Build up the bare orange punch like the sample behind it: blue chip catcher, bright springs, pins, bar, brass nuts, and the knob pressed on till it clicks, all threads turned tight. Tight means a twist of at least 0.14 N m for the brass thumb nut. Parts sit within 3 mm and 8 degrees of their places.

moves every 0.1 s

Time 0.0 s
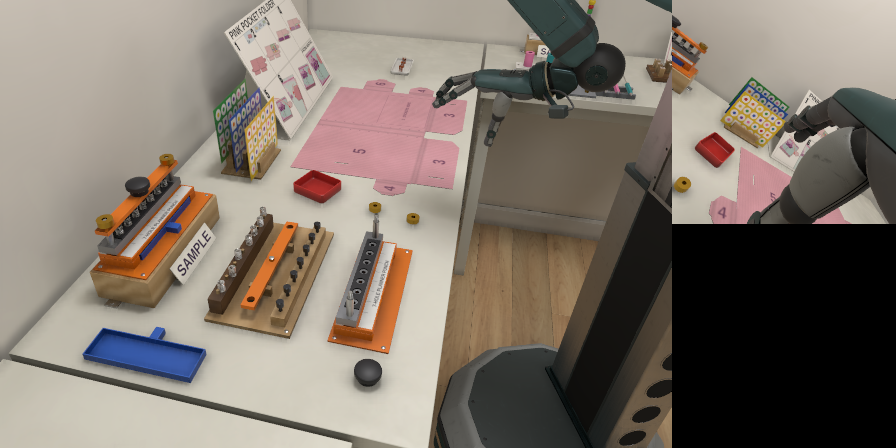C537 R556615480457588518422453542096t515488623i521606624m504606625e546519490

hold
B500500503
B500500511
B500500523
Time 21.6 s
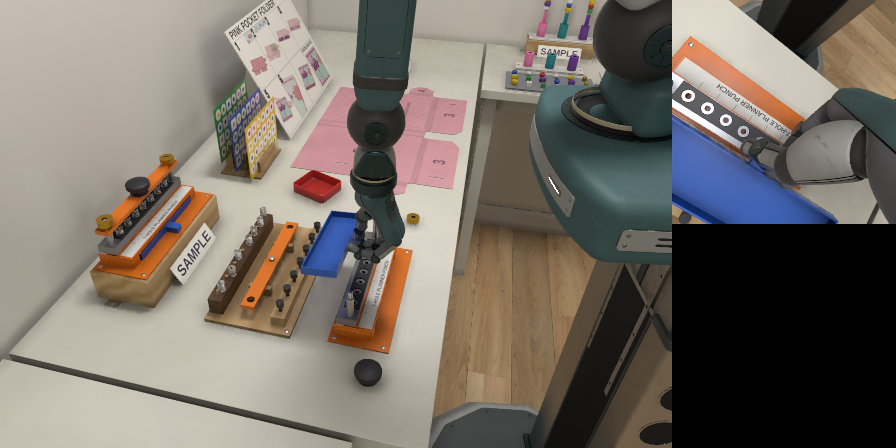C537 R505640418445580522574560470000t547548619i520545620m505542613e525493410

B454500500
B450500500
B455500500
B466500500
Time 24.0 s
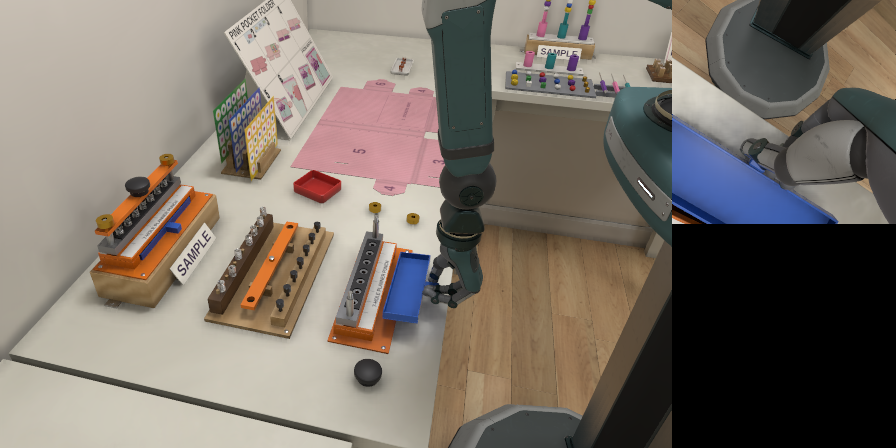C537 R535660414444580522574560470000t547548619i520545620m505542613e534513408

hold
R498508500500499500500
R495516500500498500500
R495518500
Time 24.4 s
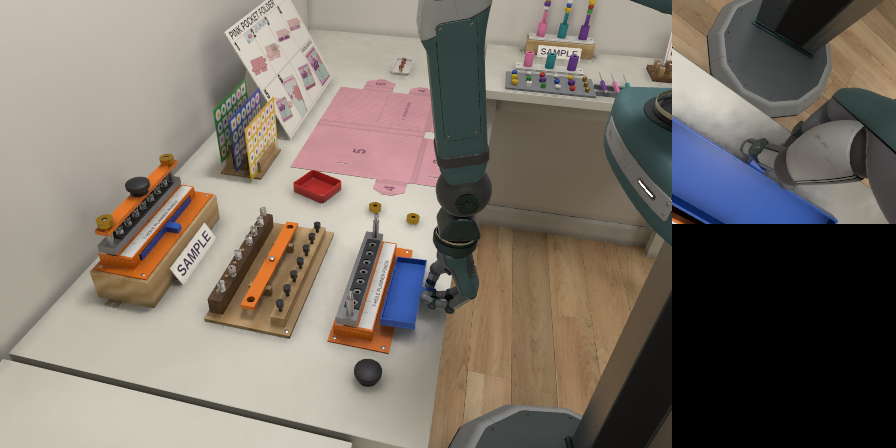C537 R534665414444580522575560471000t547548619i520546620m505542613e533516408

R497514500
R499508500
hold
hold
hold
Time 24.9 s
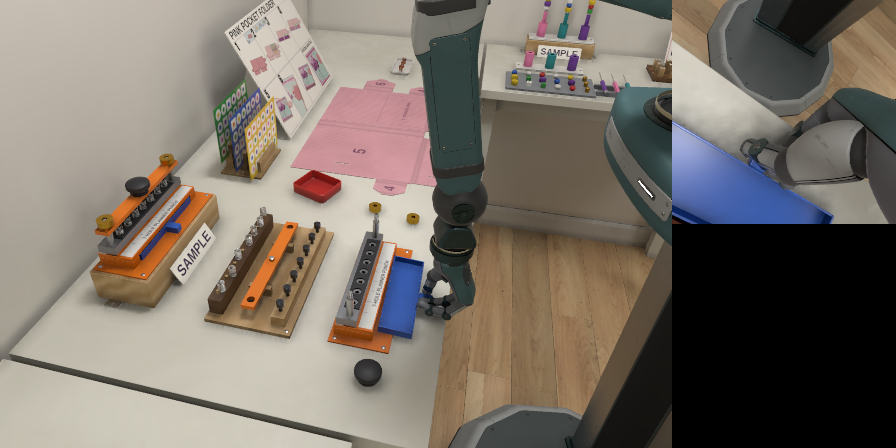C537 R534667414444580522575560471000t547548619i520546620m505542613e531520408

R497499501500500496500
R495498502500500493500
R493498502
R494499502500500498500
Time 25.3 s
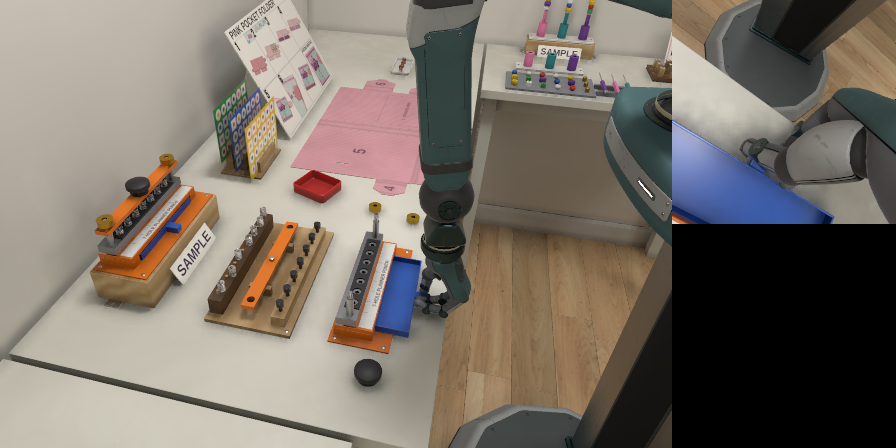C537 R532667415449583521578555471000t547548619i520546620m505542613e532519409

R494500502
R493501501500500501500
R493501501500500502500m500500501
R492501501500500503500t494501501
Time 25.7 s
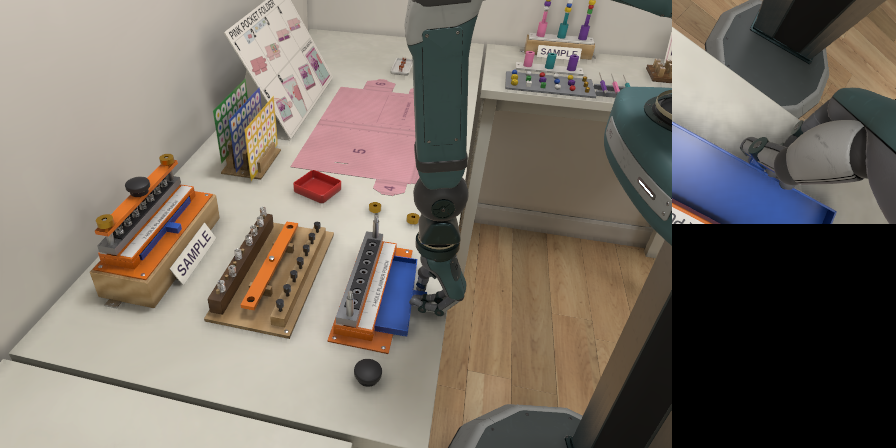C537 R531667416449583521578555471000t548549618i520547620m505543614e532519409

R491501501
R490501500500499503500
R499500499500500500500t494501501i500498499m500501500
R500501497500500500500m500502500
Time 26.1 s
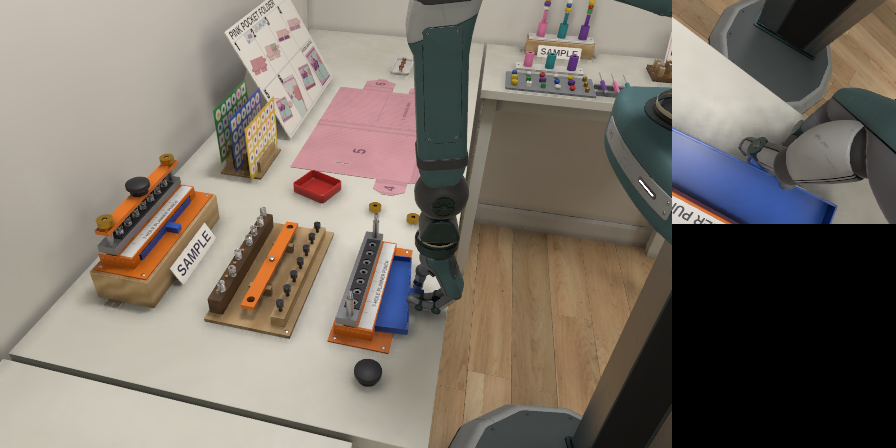C537 R530667416447582521577557471000t548548618i520547621m505542614e532519410

hold
hold
hold
hold
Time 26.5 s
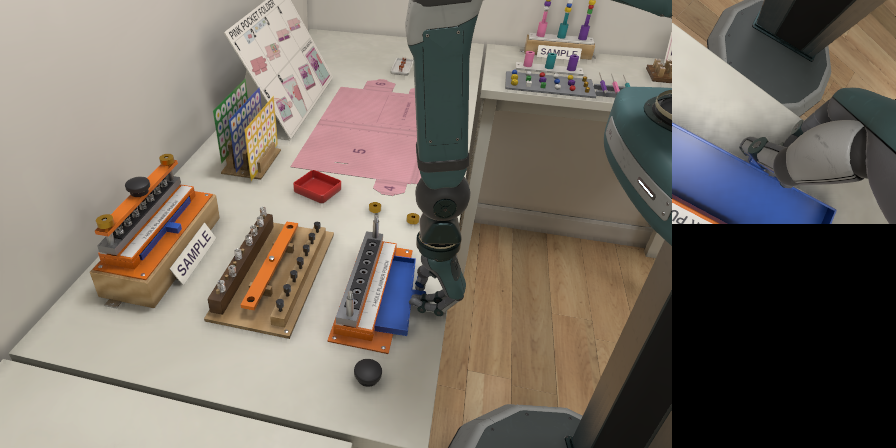C537 R530667416448582521577557471000t548549618i520547621m505544614e532519410

R498501498500500502500
R502501496500500504500
R507501494500500504500
R509497494500500503500
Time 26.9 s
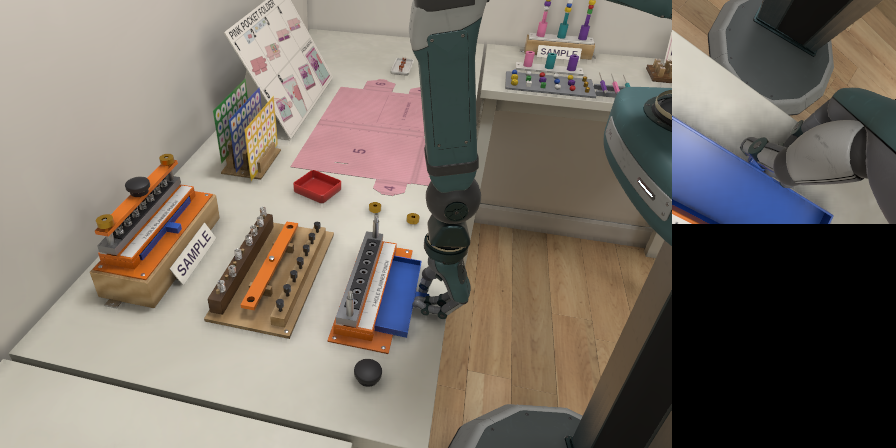C537 R532667414444580521575560471000t547549618i520546620m505544614e532520408

R508492496500500503500
R504487499
R501485500
R499489500
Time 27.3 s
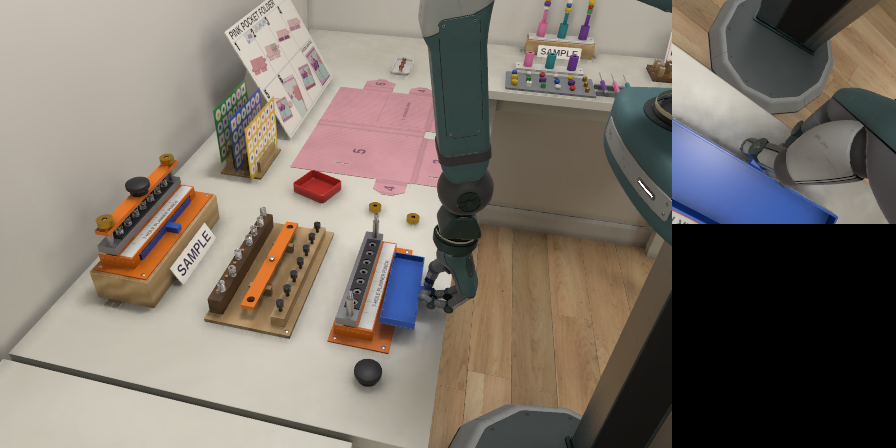C537 R534662414442579522573562472000t547548619i520546620m505544614e533515407

R500494500
hold
hold
hold
R500507501500502499500
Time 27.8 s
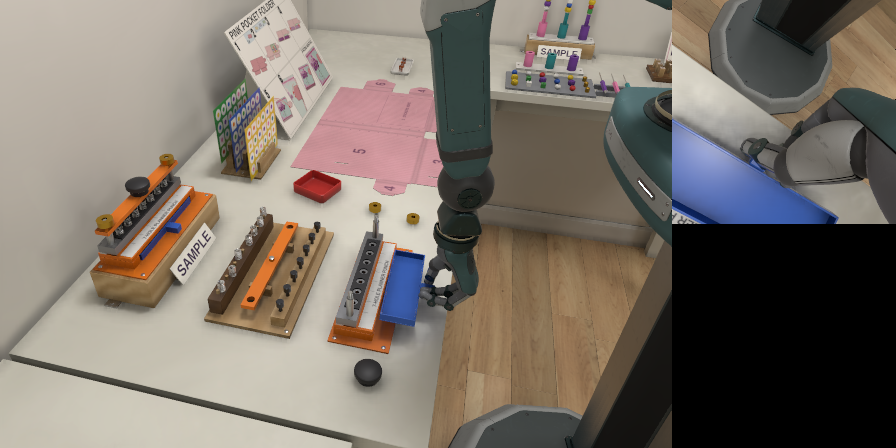C537 R534661414442579522574561472000t547548619i520546620m505544614e534514407

R500514503500503498500
R500516503500503499500
R499513502
R500507500
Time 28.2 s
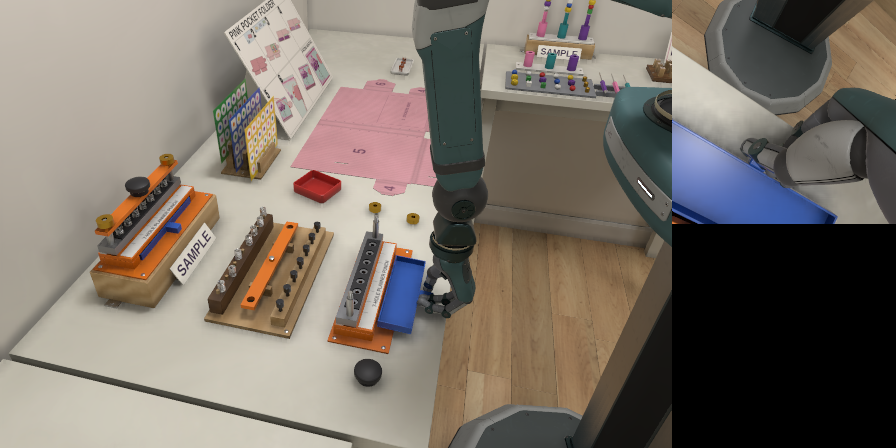C537 R534666415444580524573560469000t547548619i520546620m505544614e532519408

hold
hold
hold
R498499500500500497500
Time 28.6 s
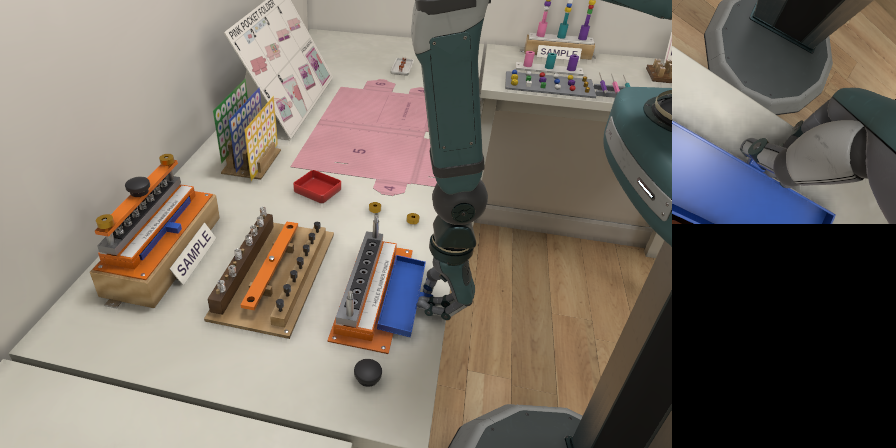C537 R534667415445580524574560469000t547548619i520546620m505544614e532520408

R496498501500500494500
R494498502500500493500
R494499502
R493500502
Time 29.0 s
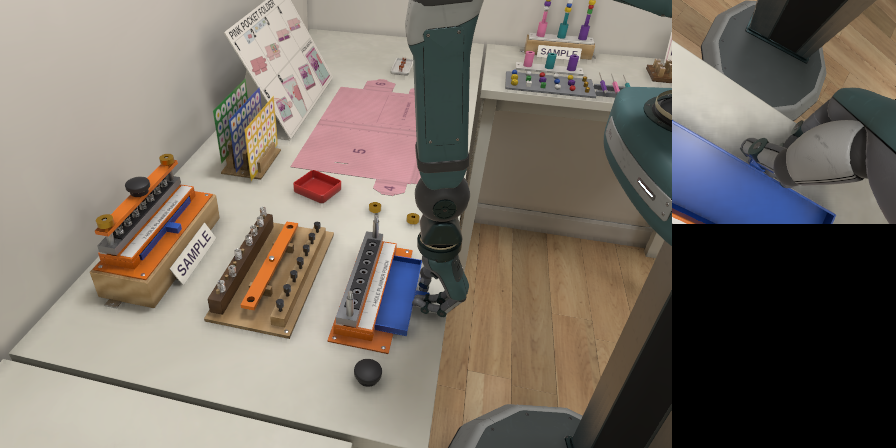C537 R532667415451584523578555469000t547548619i520546620m505544614e532519409

R494501501500500501500
R495501501
R495500502500500502500
R494500502500500502500
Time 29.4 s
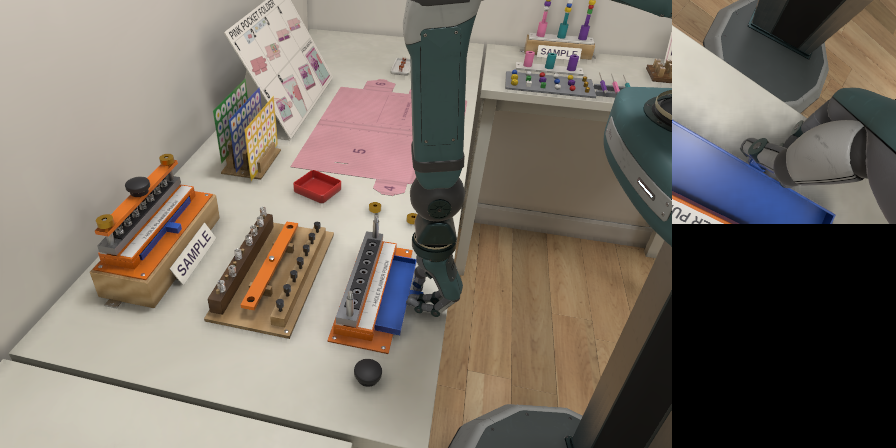C537 R529667416449583523576556469000t547548619i520546620m505544614e532519409

R494500502500500502500
R495500501500500502500
R495500501500500502500
R494500502500500502500
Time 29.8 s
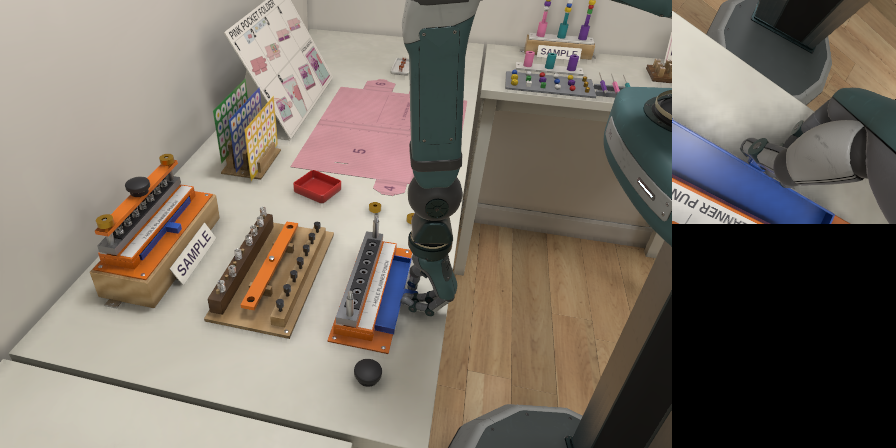C537 R527667416447581523575558469000t547548619i520546620m505544614e532519410

R494500502
R494501502500500501500
R494501502
R494500502
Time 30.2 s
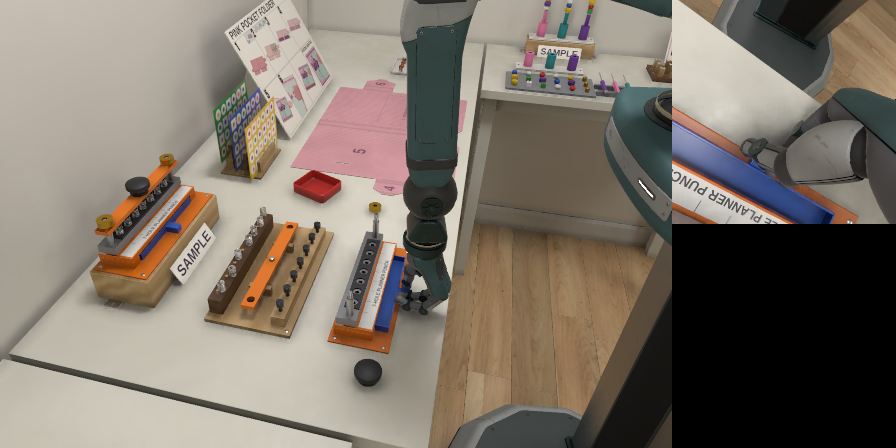C537 R524667417446581524574559469000t547548619i520546620m505544614e532519410

R494500502
R494501501500500501500
R494501501
R494501502
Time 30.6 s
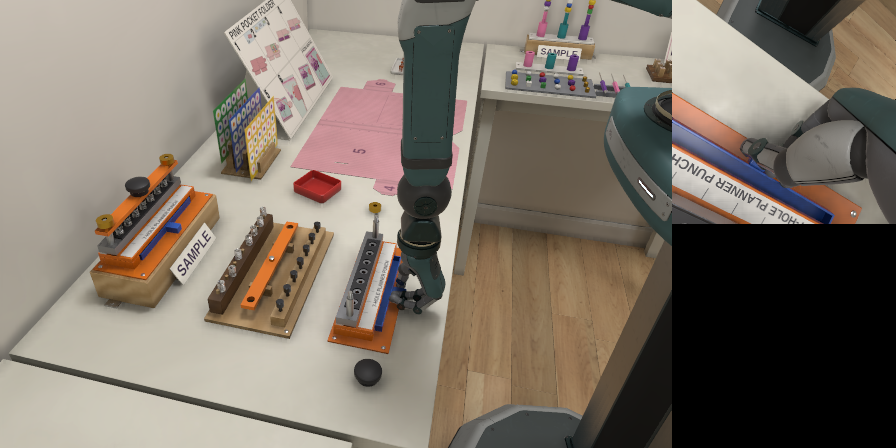C537 R522667418445580524574560469000t547548619i520546620m505544614e532519410

R494501502
R494500502
R494500501500500501500
R495501501
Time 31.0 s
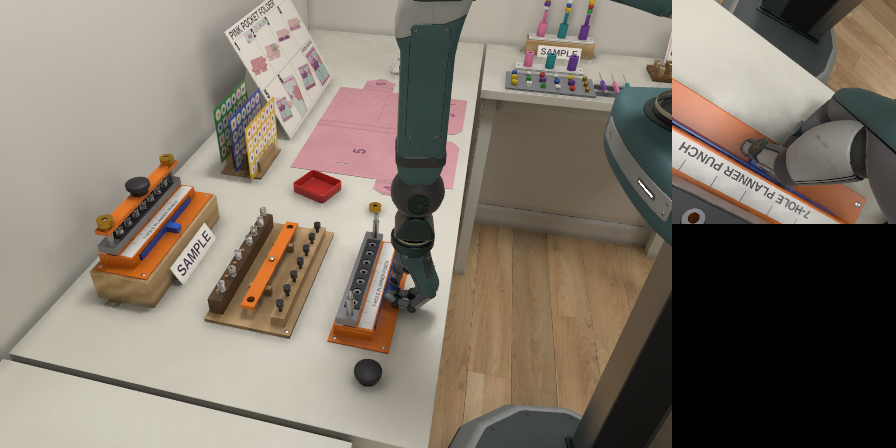C537 R520667418445580524574560469000t547548619i520546620m505544614e532519411

hold
Rm500497500
hold
hold
Rt501502499m500499500
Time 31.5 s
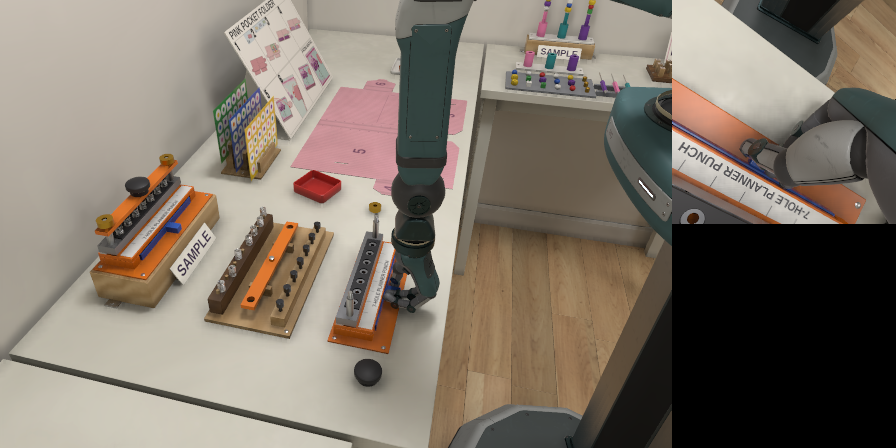C537 R520667418445580524574560469000t547548619i520545620m505543614e532519411

R497501501
hold
Rt501501500
Rt501501499
Rt501501499
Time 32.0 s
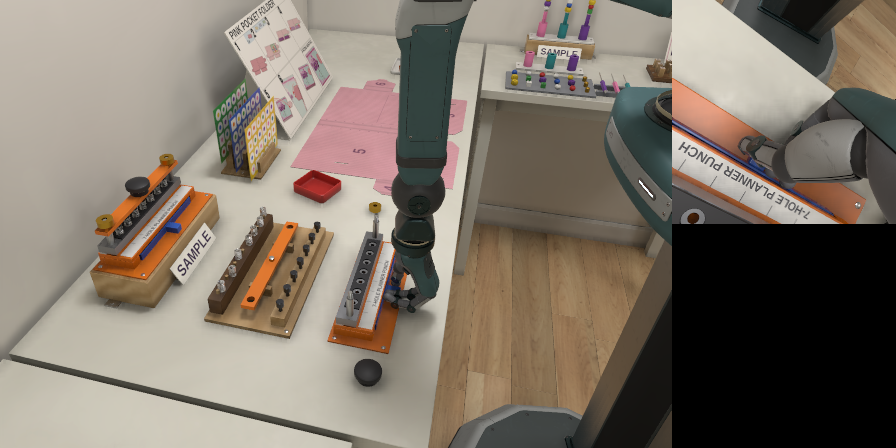C537 R520667418445580524574560469000t550549618i520545620m505544614e532520411

Rt501501499
Rt502501499
hold
Rt503501499
Rt503501499
Rt503500499
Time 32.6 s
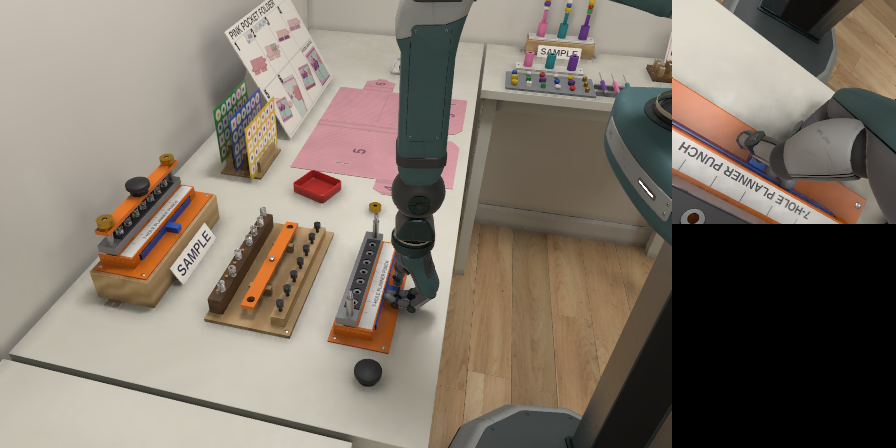C537 R520667418445580524574560469000t555550616i520545620m505544614e532520411

R497500500t503500498
R496498499500499500500t503500498
R495495497t503500499
R497485496500503500500t503500499
R500474497500509500500t503501499m500498499
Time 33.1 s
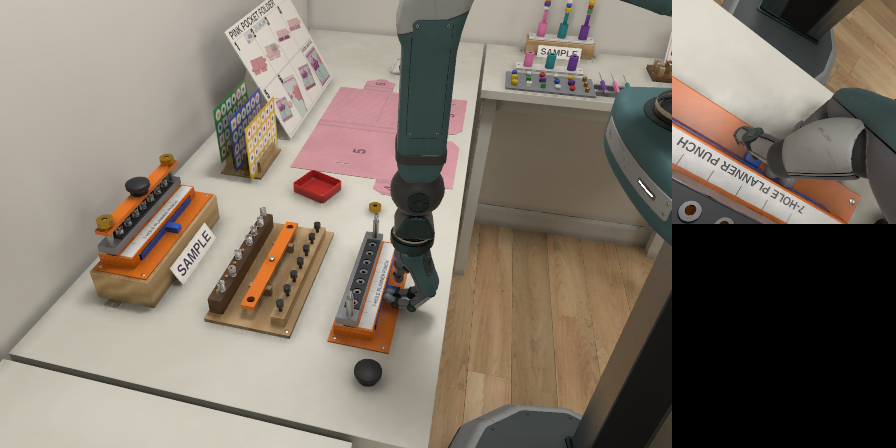C537 R519664417445580524573560468000t558550614i520545620m505545615e533517410

R499466499500520501500t503501499
R497464500500531502500t503501499
R493468501499537504500t503501498
R491475503499538506500t503501498
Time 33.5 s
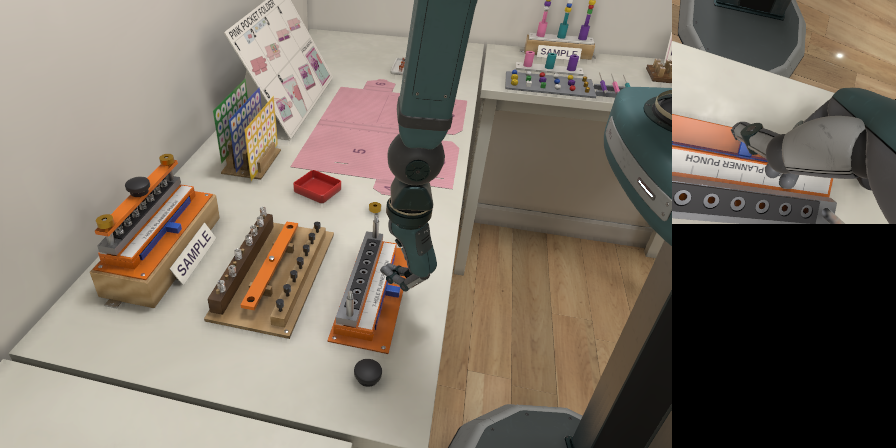C537 R518650418456578543553562443000t562551613i520545620m505543614e540504408

R491481505498538508500t503500498
R490483507497538509500t503500498
R489485507496538509500t503500498
R489487507495538510500
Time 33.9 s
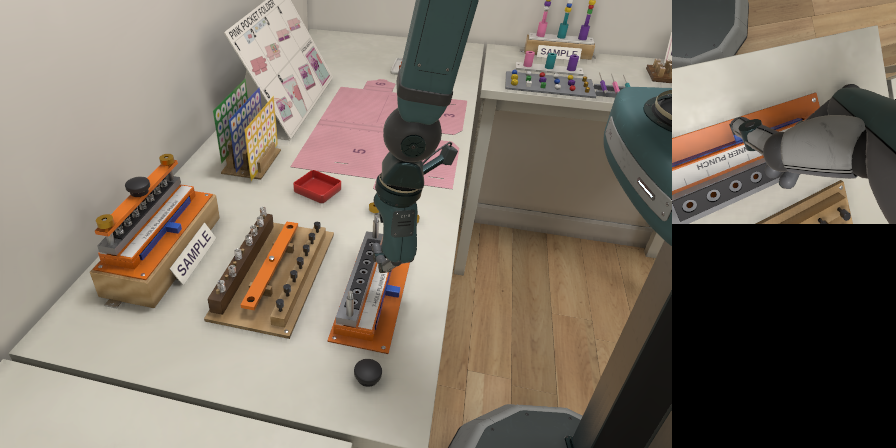C537 R515642421476576560507563423000t566552610i520545620m505543614e544498410

R490489508494537510500
R490489509493536510500
R492491508494531509500
R494493506495524507500
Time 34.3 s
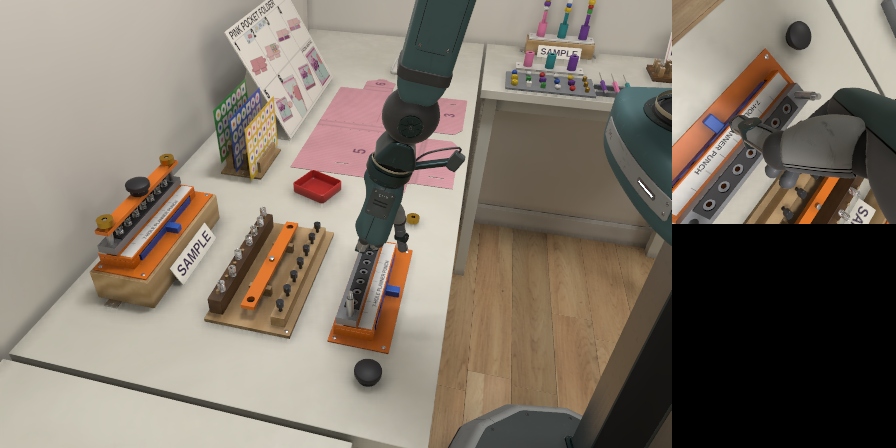C537 R511638424496580560459553426000t567552609i520545620m505543614e547495413

R496496503497513504500
hold
hold
R501500500500500500500
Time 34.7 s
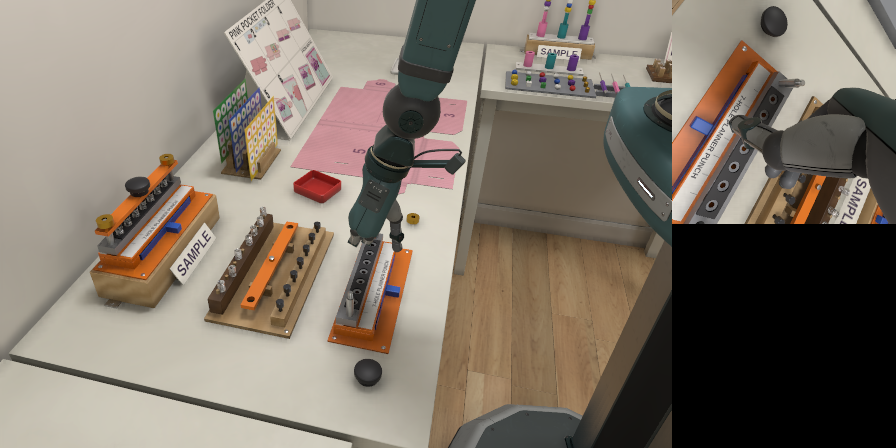C537 R511637425500581558449550430000t567552609i520545620m505543614e547494413

hold
hold
Rt498493504i500509504m500503502
Rt488474513i501527509m500518509
Rt468453516i503543507m501539512
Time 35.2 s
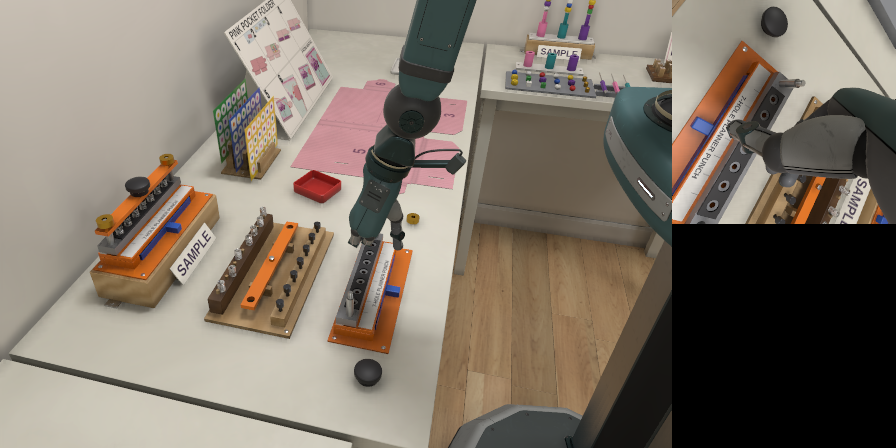C537 R511637425500582558449550430000t564544614i520555625m505548618e547494413

Rt455446510i504547501m501550509
Rt464459501i503535496m501545502
hold
Rt490492498
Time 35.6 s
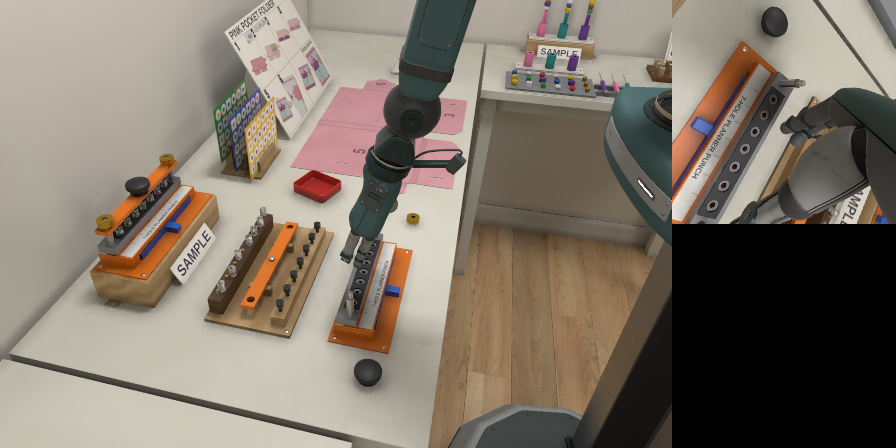C537 R511637425500582558449550430096t521490624i524603625m506603626e547494413

hold
hold
R486500512497512503500t498511501i500494500m500493500
R472500524494525506500t499516501i500489500m500488500
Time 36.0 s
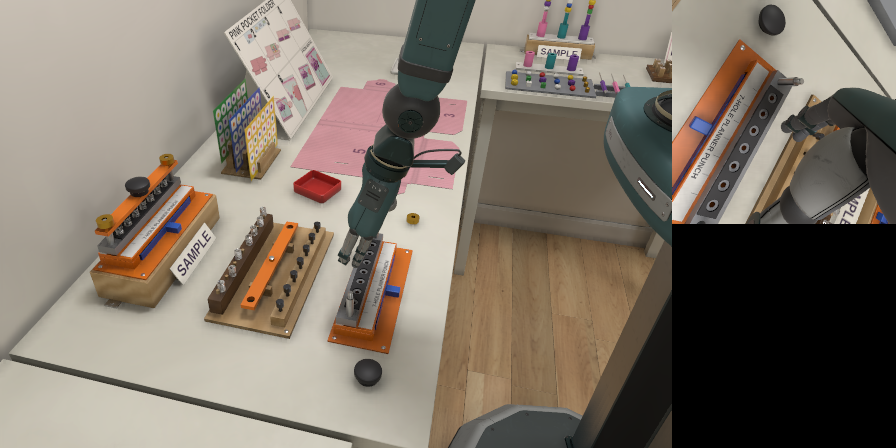C537 R509637427502582557444548433096t515490624i524602625m506605625e547495414

R462499534492533508500t500515501i500489500m500488500
R458499538491535510500t500512500i500490500m500488500
R457499539490536511500t500512500i500488500m500488500
R458499540490536512500t500513500i500488500m500488500
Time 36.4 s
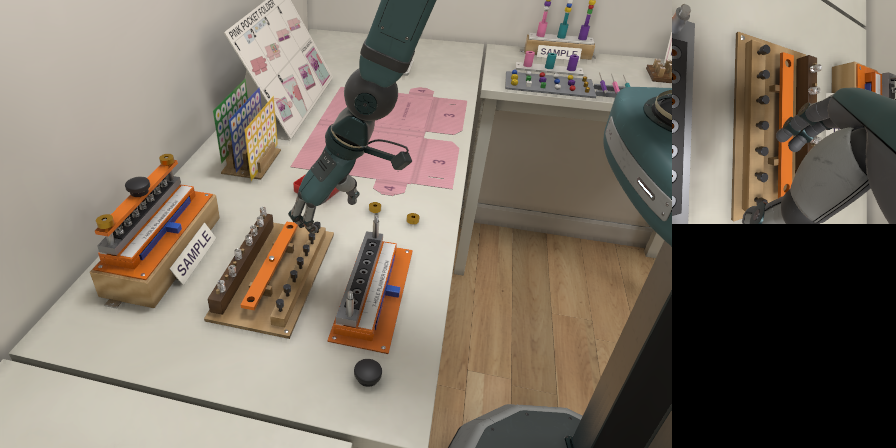C537 R493637441516590541412532464064t515508625i523587626m506588625e545500423

R458499541489535513500t500512500i500489500m500488500
R458499541489534513500t500510500i500488500m500488500
R459499540489533514500t500499500i500499500m500499500
R461502539489531514500t500504499i500497499m500498499
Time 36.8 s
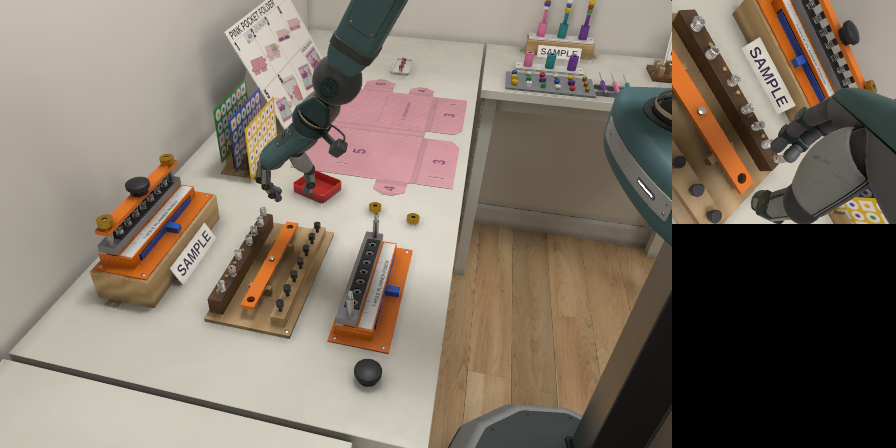C537 R475637457514598517401513508040t515520625i523574626m506575625e542508431

R464512535489528513500t500499500i500499500m500499500
R470523530490523512500t500505499i500495499m500495499
R480531520494515508500t500502500i500497500m500496500
R491531510497507505500i500499500m501500500
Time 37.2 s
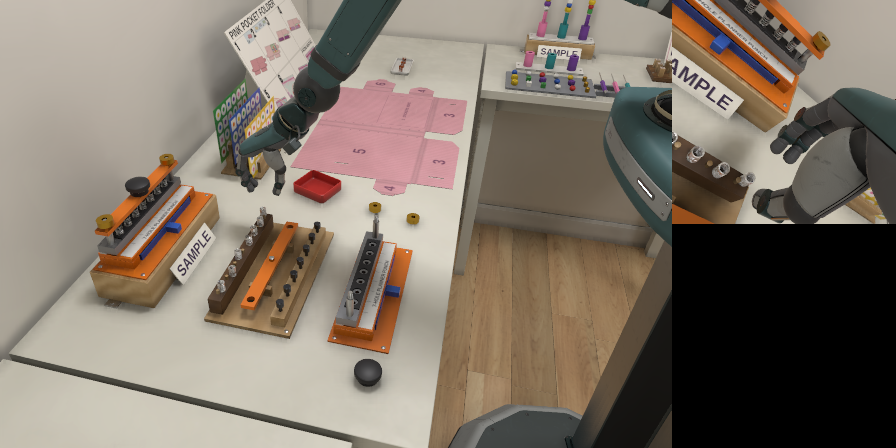C537 R462645468502600500408502540035t515522624i523571625m506573625e538522438

R497520503t500505500i500499500m500499500
Rt500501500i501500500
Rt500504500i500498500m500497500
R501500500500500500500t500501500i500500501m500500501
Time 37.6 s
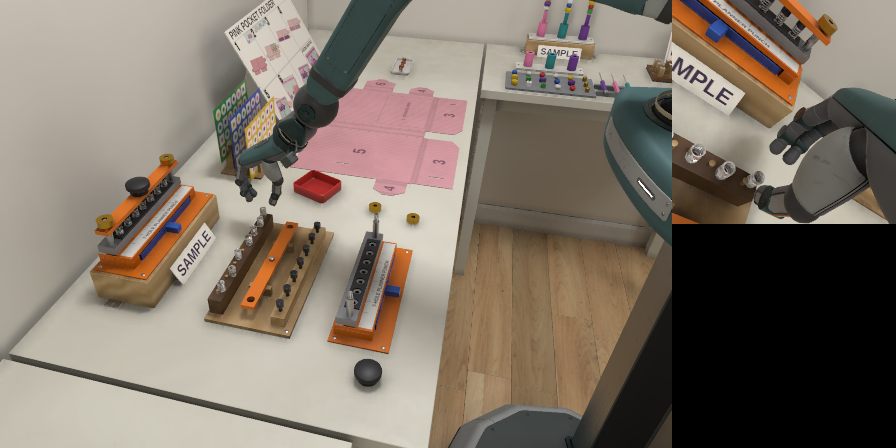C537 R461650469500600500409500542032t515525624i524571625m506572625e537527439

R500501500t500503500i500496500m500496500
R501506499t500503500i500495500m500495500
R501512497t500503500i500494500
R501514498t500503500i500495500m500495500
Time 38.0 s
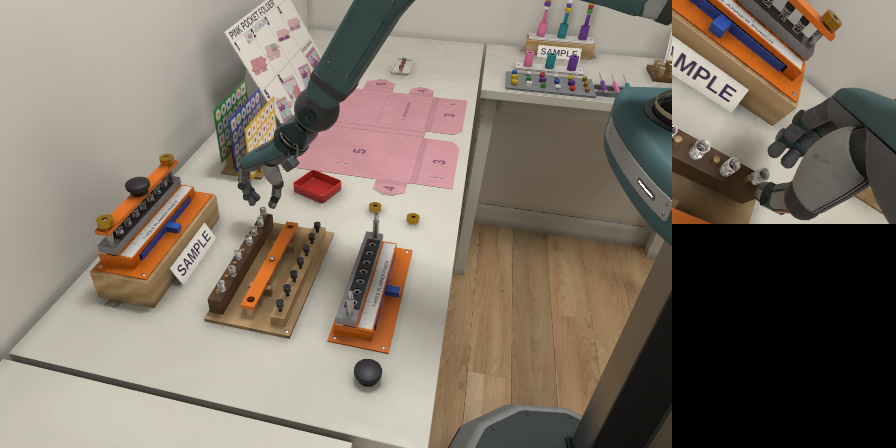C537 R461653469500600500409500542024t515528624i524566625m506567625e536529439

R500513499t500503500i500495500m500495500
R500508500t500503500i500495500m500495500
R500503500t500503500i500495500m500495500
Rt500498500i500495500m500495500
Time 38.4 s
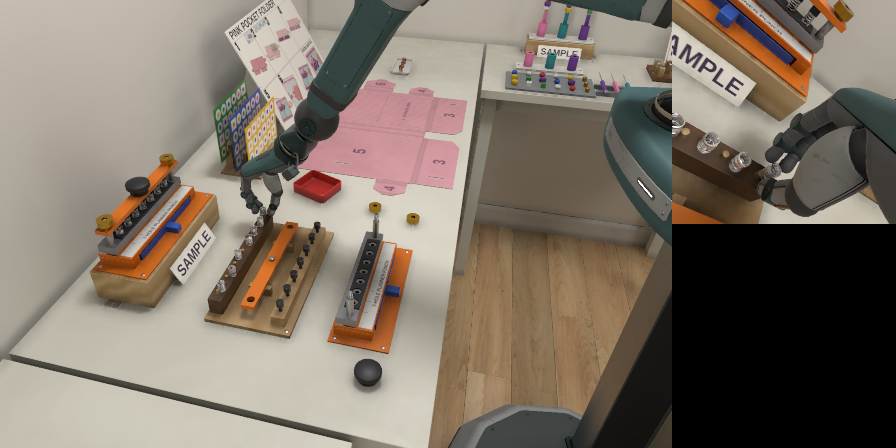C537 R461656468500600500409500542014t516531624i524560626m506561625e535532439

Ri500494500m500495500
Ri500494500m500495500
Ri500494500m500495500
Ri500495499m500495500
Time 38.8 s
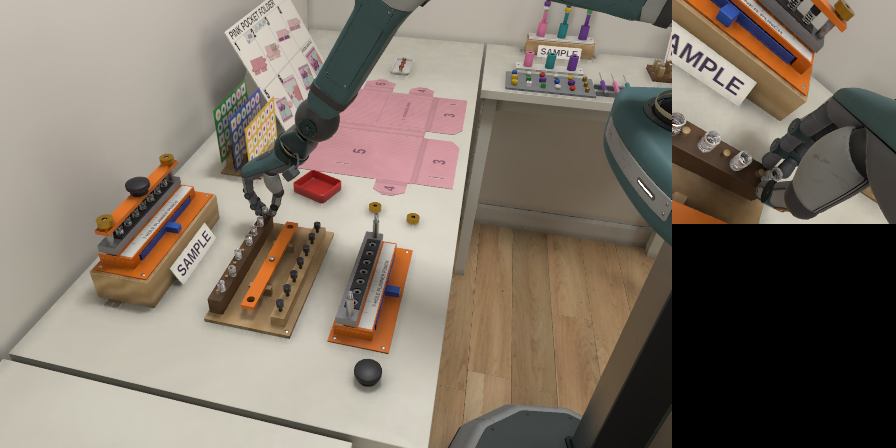C537 R461656468500600500409500542011t515529624i524554626m506555625e535532439

Rm500495500
Rt500505499i499498499m500499499
Rt500505500m500498500
Rt500501500i500501500m500499500
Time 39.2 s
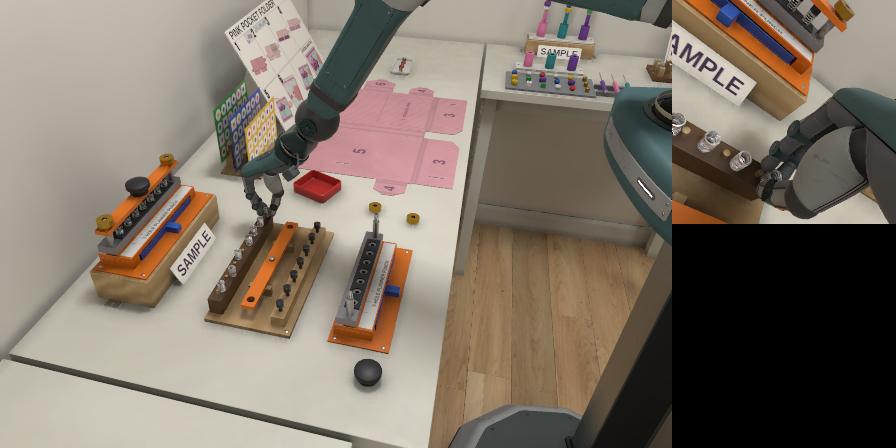C537 R461656468500600500409500542006t515530624i523551625m506552625e535532439

R500498500t500503500i500498500m500496499
R499490499500499500500t501507498i499496498m500495497
R500483496t500506498i499497499m500496498
R507483483500498499500t500506499m500496499
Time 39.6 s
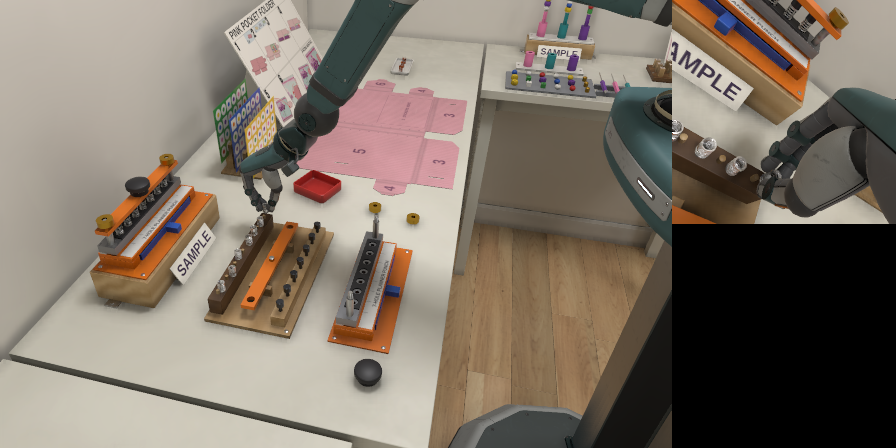C537 R461653468500600500409500541004t515531624i523550625m507551625e536528439

R515489468499496497500
R519494458499494496500
R521498454499493496500t500507498i500497499
R522500453499493496500t500508498m499495497
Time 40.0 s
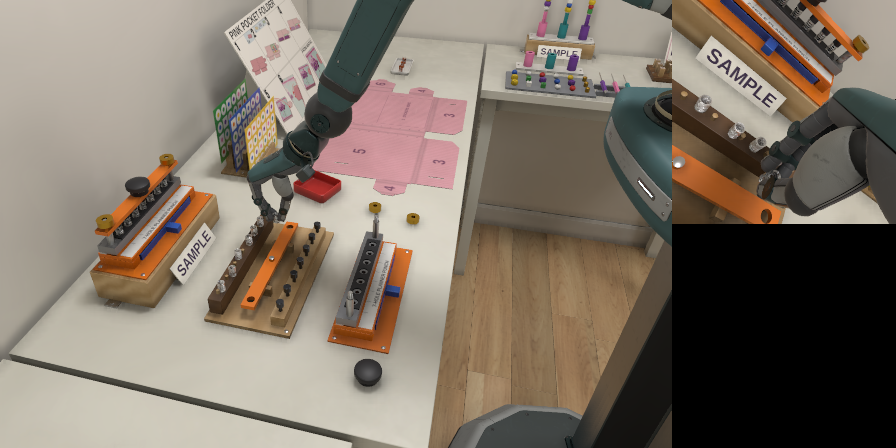C537 R469650452504600499406504534005t515531624i524550625m507551626e536519432

R522500452498493496500t500507498
R522500451499492496500
R522500451499492496500t500508498
R522500452499492496500
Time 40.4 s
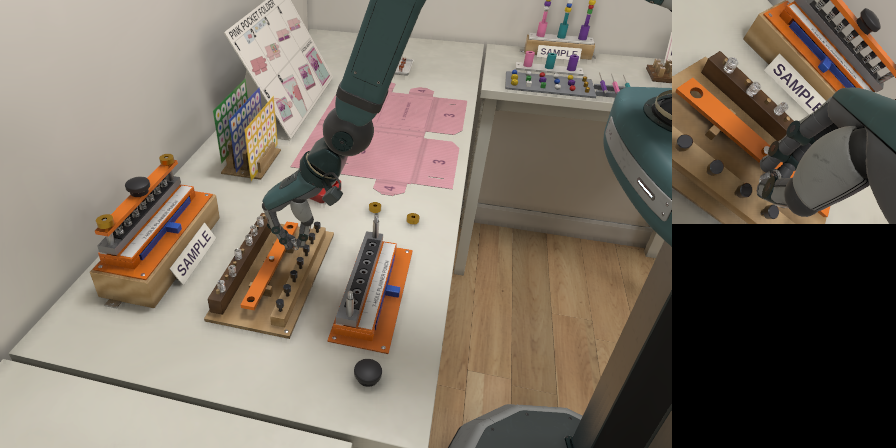C537 R479649432509600498403510523004t515531624i524550625m507550625e536513423

R522501452499491496500
R524501456499492494500t501508498
R527502462499493493500
R530504470499494491500
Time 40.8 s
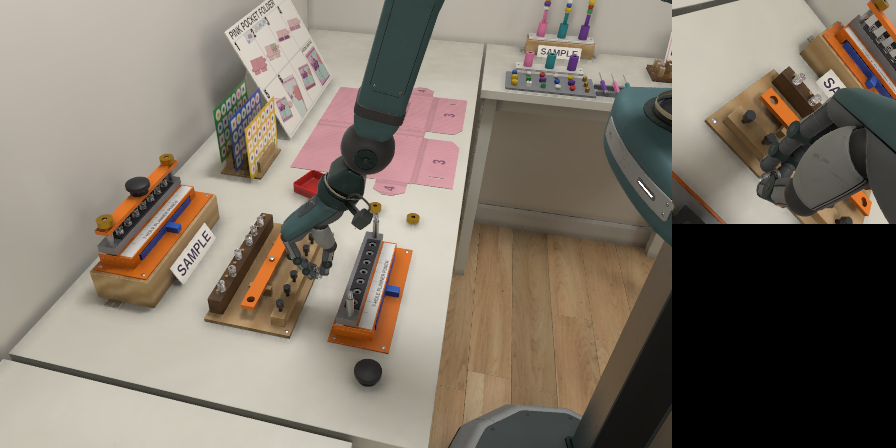C537 R489650415517599498402517511004t516531624i524550625m507550625e537510413

R531505477499496490500
R526505485499497491500
R519504491499498493500
R512502495
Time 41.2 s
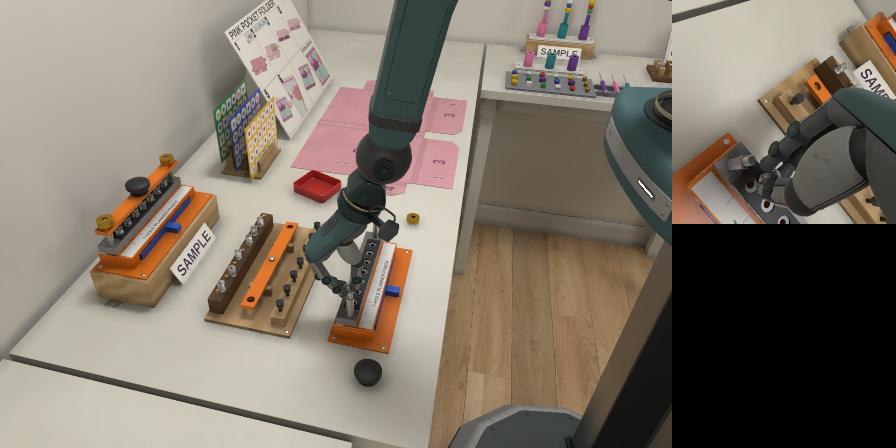C537 R501652408529596498404529506004t516531624i524550625m507550625e537508410

R506501497500500498500
hold
R500500500500500499500
hold
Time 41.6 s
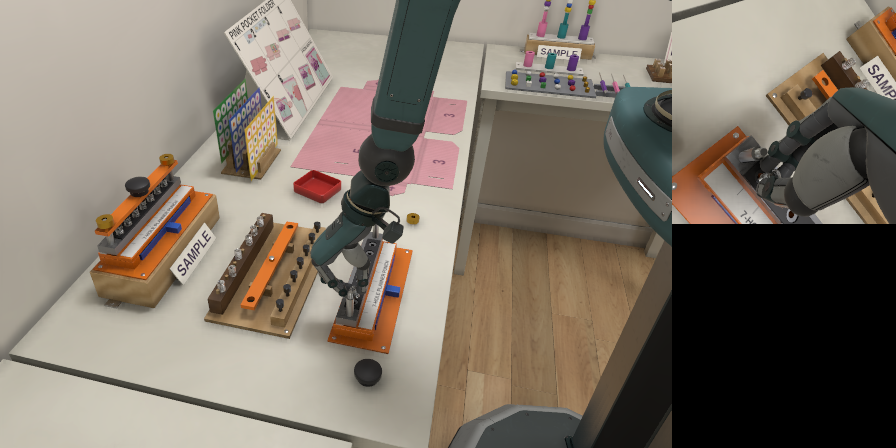C537 R503652407531595498405531506004t516531624i524550625m507550625e537508409

hold
R499505500
R499510501
R498509501
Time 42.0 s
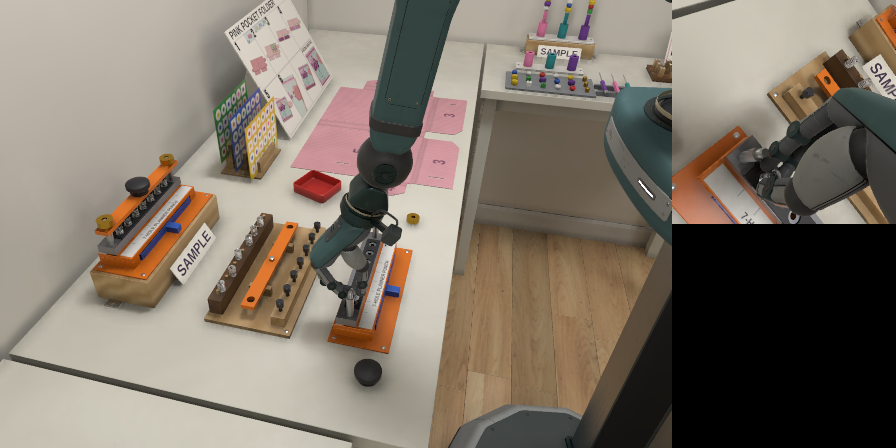C537 R502654408531595498405531506004t516531624i524550625m507550625e536510409

R497505501500500501500
R497502500500500504500
R499501500500500507500
R503500500501500512500
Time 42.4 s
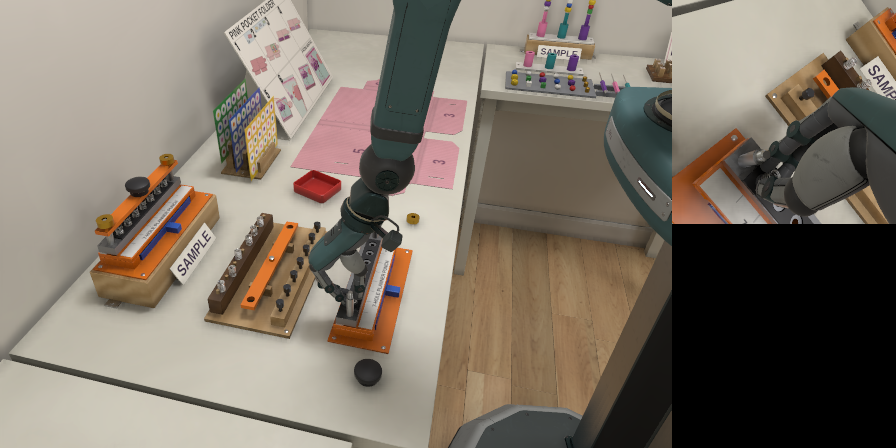C537 R501655408526596498404526506004t516531624i524550625m507550625e535511409

R505500500501500517500
R506501499501500518500
R505501499501500516500
R503500500500500510500
